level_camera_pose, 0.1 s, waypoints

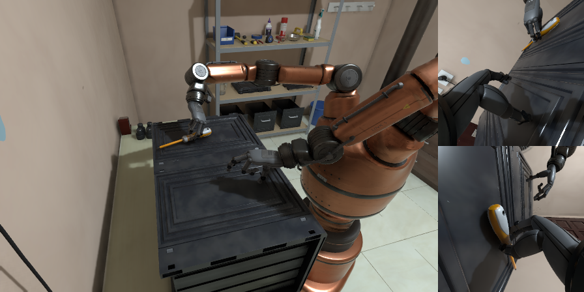R -93 454 686, -43 87 -25, 52 1 -85, 15, tips 14 25 104, 20 52 105, 5 53 105, -8 35 49. L 78 445 483, -40 91 6, 90 41 -13, 81, tips 13 5 104, 20 -89 104, 5 -89 105, -9 -33 55. Camera 788, 0 59 81, 100 -1 0
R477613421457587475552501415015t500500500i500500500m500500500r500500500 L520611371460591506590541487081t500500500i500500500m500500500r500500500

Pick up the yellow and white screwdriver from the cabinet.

R479609421455587478545501411001t501510497i499494498m500496498r500500499 L520611371459591506590541487081t499500500
